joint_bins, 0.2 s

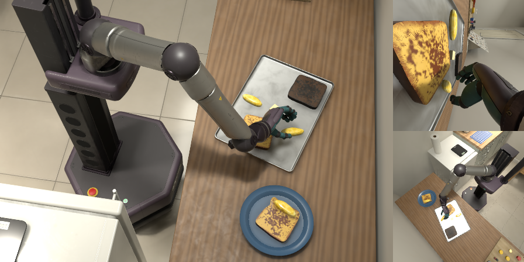R joints 22 67 8 79 -99 -55 -22, 681 6 869, 75 21 -62, -21 97 8, 44, tips 14 17 124, 21 76 125, 4 76 126, -13 77 121, -28 79 110. Torso joints 738. Base. Camera 629 -867 2355, -14 46 -88, 96 26 -2

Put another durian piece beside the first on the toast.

126 138 127 117 127 127 129 118 128 128 128 128 128 128 128 128 128 128 128 128 128 128 128 128 128 128 128
